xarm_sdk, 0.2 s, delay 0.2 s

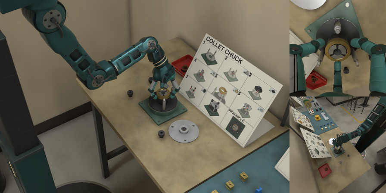R 502 -58 936, 0 0 -100, -45 89 0, 65, tips 0 -41 152, 35 20 152, -35 20 152. Base. Camera -266 -998 2101, 41 58 -70, 81 -59 -1
arm.set_servo_cartesian([502.0, -57.6, 936.0, -180.0, 0.1, -153.3])
arm.set_gripper_position(374)
arm.move_thumb(0.0, -40.8, 152.1)
arm.move_index(35.3, 20.4, 152.4)
arm.move_middle(-35.4, 20.5, 152.3)
base.move(0.0, 0.0, 0.0)

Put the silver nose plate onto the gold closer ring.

arm.set_servo_cartesian([502.3, -58.3, 953.5, -180.0, 0.1, -153.3])
arm.set_gripper_position(375)
arm.move_thumb(0.0, -40.9, 152.1)
arm.move_index(35.1, 21.0, 152.3)
arm.move_middle(-35.8, 20.3, 152.3)
base.move(-0.1, 0.0, 0.0)
